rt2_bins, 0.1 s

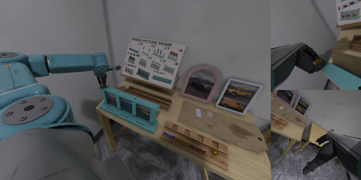R 395 -334 283, 0 0 -100, 100 0 0, 96, tips 15 -12 123, 21 106 124, 4 106 125. L 315 625 194, 0 0 -100, -12 -99 0, 21, tips 15 -29 124, 21 -65 126, 4 -64 125. Base. Head 51 39. Camera 118 66 605, 49 60 -63, 77 -64 0

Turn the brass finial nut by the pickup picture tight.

0 128 128 128 128 128 128 0 128 128 128 128 128 128 128 128 128 128 128 128 128 127 88 240 128 128 128 128 128 128 128 128 128 128 128 128 128 128
